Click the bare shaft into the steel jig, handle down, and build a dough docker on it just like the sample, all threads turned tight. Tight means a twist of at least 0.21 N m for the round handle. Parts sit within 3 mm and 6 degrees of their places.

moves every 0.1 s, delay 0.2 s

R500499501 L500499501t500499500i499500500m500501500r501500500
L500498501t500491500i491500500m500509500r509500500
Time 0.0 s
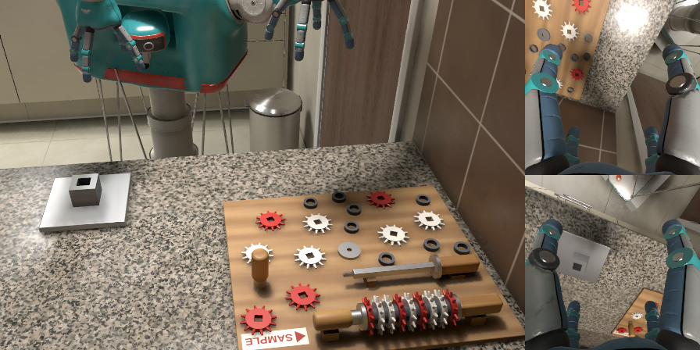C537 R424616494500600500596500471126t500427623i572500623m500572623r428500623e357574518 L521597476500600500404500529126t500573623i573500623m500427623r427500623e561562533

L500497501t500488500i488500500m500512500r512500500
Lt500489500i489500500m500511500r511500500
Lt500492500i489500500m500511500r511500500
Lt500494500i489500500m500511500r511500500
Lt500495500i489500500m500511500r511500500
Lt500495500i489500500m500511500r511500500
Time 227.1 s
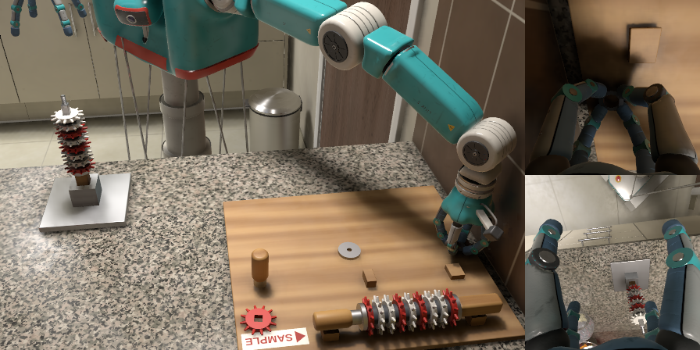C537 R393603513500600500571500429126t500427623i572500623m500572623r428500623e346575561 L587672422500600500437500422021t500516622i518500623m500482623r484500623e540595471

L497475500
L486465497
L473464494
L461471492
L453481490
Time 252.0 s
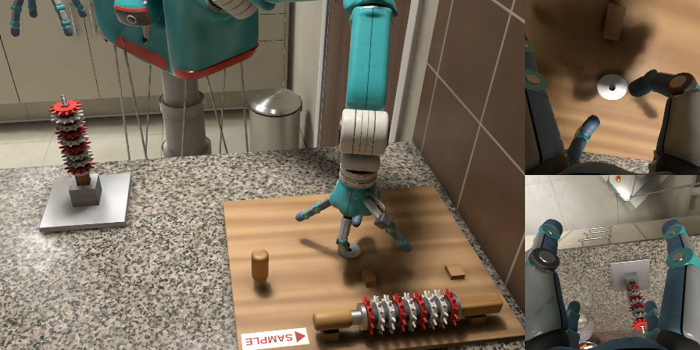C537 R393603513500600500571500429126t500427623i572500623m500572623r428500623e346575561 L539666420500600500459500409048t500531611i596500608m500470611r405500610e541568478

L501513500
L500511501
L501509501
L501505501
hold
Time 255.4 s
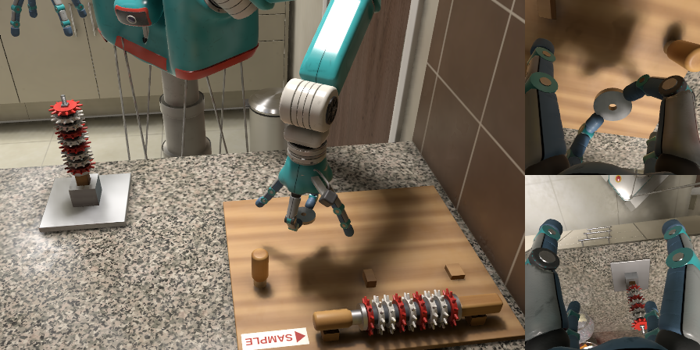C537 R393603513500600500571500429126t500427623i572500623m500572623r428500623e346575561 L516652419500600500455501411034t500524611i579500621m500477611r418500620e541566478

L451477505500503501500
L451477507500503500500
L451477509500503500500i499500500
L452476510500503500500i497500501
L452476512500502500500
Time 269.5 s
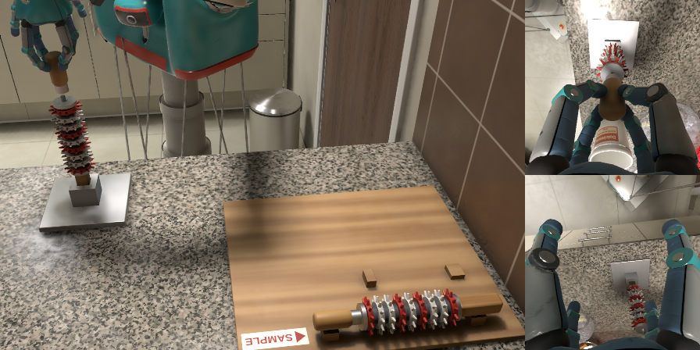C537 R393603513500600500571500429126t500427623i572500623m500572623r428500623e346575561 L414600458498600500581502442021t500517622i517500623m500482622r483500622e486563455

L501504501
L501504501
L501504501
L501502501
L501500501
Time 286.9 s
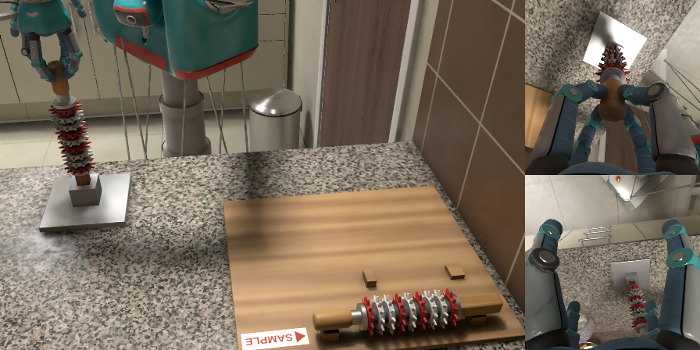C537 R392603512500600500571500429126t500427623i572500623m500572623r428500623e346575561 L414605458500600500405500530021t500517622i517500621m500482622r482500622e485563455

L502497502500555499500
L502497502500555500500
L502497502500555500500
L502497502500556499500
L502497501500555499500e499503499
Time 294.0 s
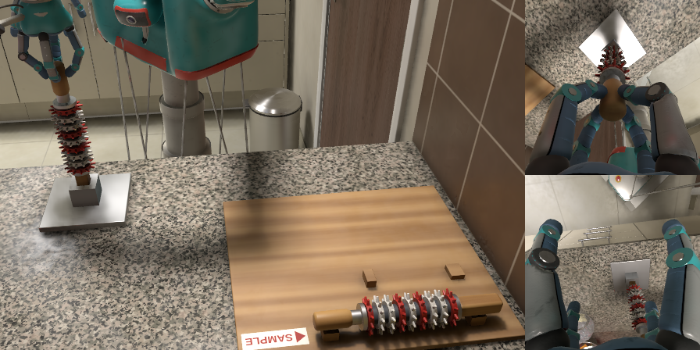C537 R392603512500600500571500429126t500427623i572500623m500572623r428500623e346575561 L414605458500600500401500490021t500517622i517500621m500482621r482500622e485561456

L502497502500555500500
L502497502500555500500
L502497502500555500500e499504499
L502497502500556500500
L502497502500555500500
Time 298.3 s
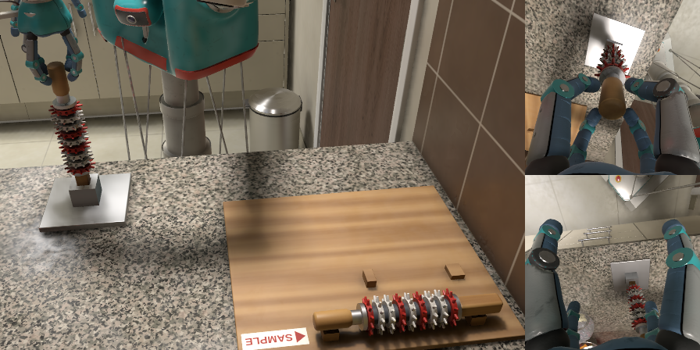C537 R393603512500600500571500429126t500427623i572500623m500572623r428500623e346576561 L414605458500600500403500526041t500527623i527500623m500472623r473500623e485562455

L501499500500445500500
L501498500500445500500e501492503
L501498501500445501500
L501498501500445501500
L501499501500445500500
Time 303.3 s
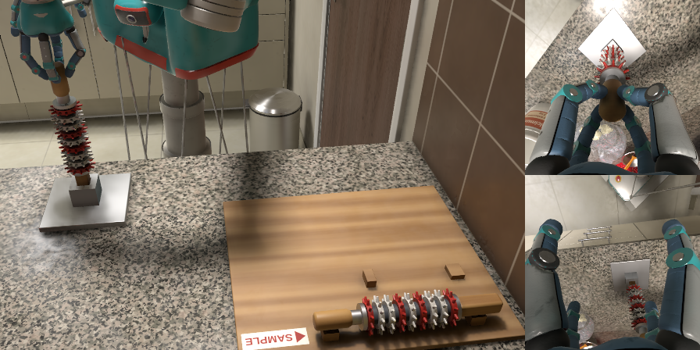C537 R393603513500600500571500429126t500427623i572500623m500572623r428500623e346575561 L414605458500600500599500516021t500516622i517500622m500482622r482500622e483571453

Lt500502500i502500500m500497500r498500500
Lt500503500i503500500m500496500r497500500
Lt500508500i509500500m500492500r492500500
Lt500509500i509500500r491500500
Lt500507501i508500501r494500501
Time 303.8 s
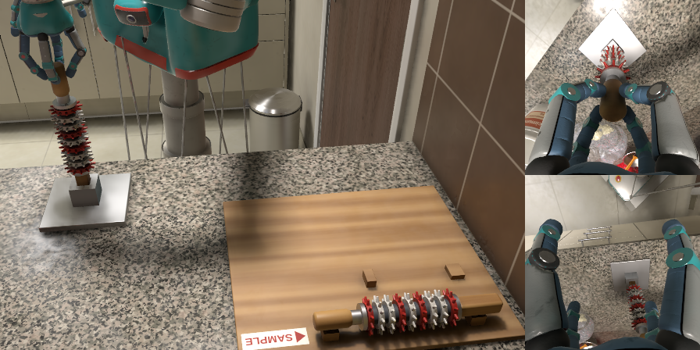C537 R393603513500600500571500429126t500427623i572500623m500572623r428500623e346575561 L414605458500600500599500515027t500520622i519500622m500479623r479500622e483571453

hold
Lm500498501
L501491501t500501500m500499500
L501479501m500499500
L500466501
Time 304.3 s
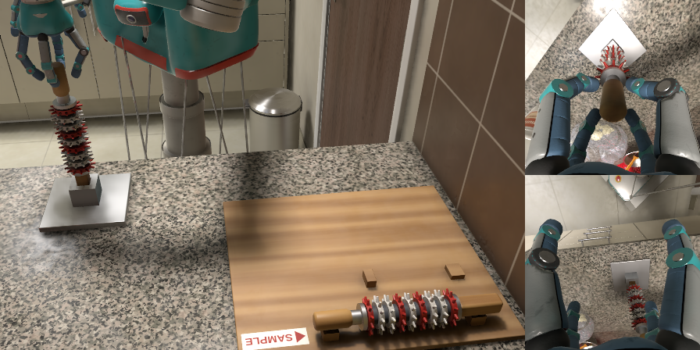C537 R393603512500600500571500429126t500427623i572500623m500572623r428500623e346575561 L414605458500600500599500515044t500529623i528500623m500471623r471500623e483571453

L500456501e494474508
L501456501e495469510
L501463501e496476509
L501475500e497483507
L501489500e498492503
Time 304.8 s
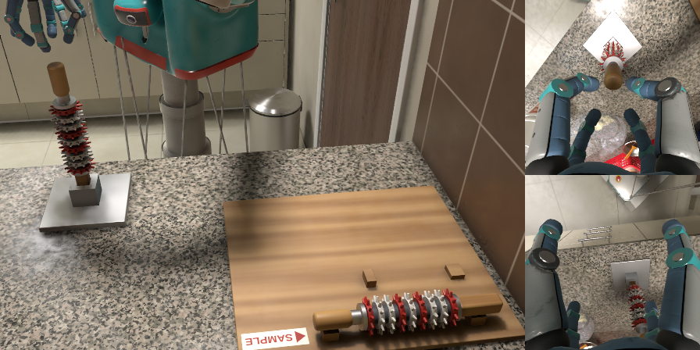C537 R392603513500600500571500429126t500427623i572500623m500572623r428500623e346575561 L414588458500600500599500514045t500529623i529500623m500471623r471500623e481561456

hold
L500499501
hold
hold
hold
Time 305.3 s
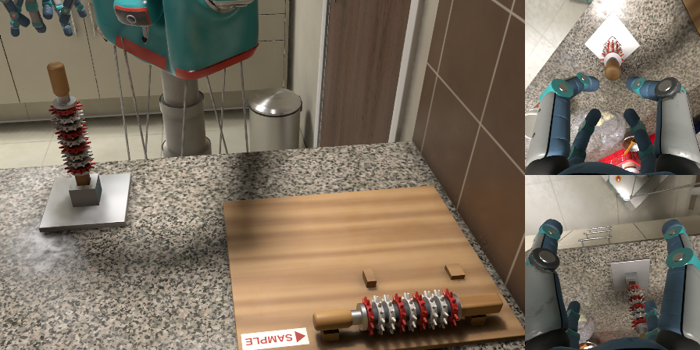C537 R393603512500600500571500429126t500427623i572500623m500572623r428500623e346575561 L414582458500600500599500514045t500529623i529500623m500471623r471500623e480557457

hold
hold
hold
hold
hold
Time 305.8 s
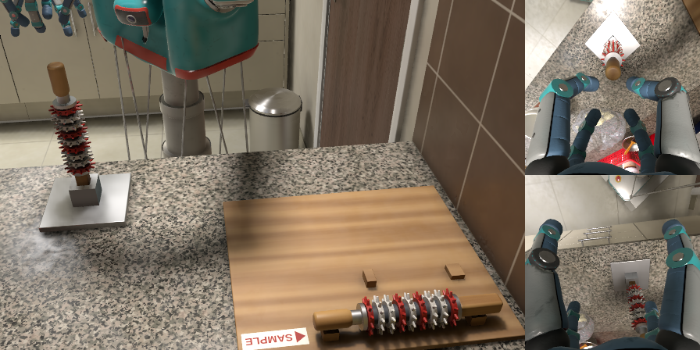C537 R393603512500600500571500429126t500427623i572500623m500572623r428500623e346575561 L414581458500600500599500514045t500529623i529500623m500471623r471500623e480557457

done
